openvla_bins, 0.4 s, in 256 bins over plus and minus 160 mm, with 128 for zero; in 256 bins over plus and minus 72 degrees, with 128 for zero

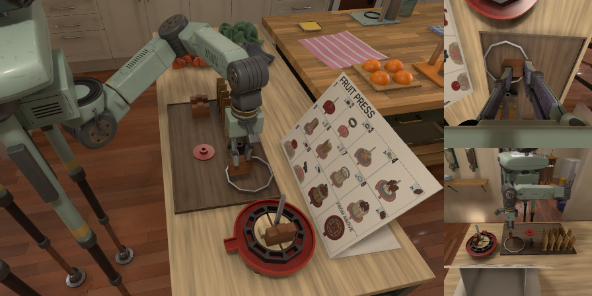R 52 19 779, -1 70 71, -98 15 -16, 22. Base. Camera 702, 0 -70 -71

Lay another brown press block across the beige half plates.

162 175 70 128 126 127 1 128 128 128
